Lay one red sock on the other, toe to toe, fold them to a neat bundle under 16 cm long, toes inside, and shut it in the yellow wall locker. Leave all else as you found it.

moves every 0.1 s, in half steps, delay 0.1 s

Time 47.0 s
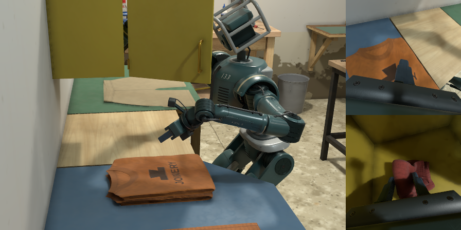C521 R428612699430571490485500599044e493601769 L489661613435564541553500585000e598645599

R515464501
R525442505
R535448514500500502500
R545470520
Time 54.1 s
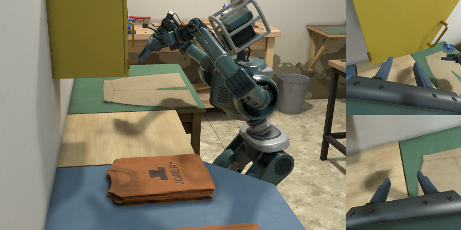C521 R461636791436577491486500599066e520633855 L480600693420543542547500589056e556611613

L537582450487498474500e532528476
R500500500 L522552467491500483500
L508520488
hold
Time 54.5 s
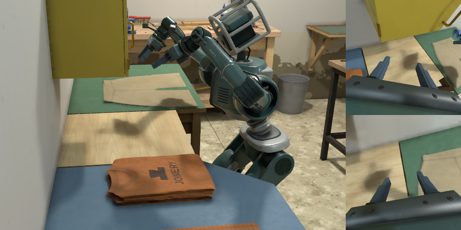C521 R461636790436577491486500599066e520633855 L487613684427557537546500589066e563616607

hold
hold
hold
hold
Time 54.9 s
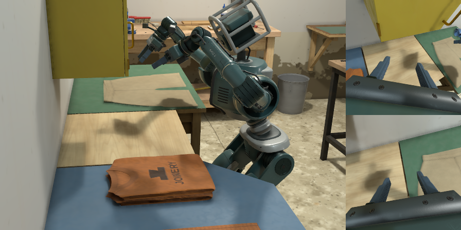C521 R461636791436577491486500599066e520633855 L487613684427557537545500589066e563616607

hold
hold
hold
hold
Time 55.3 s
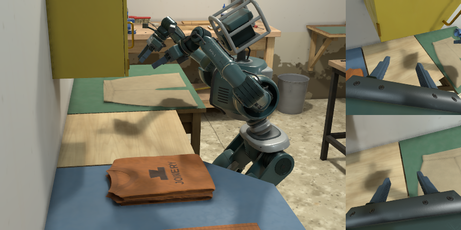C521 R461636791436577491486500599066e520633855 L487613684427557537545500589066e563616607

done
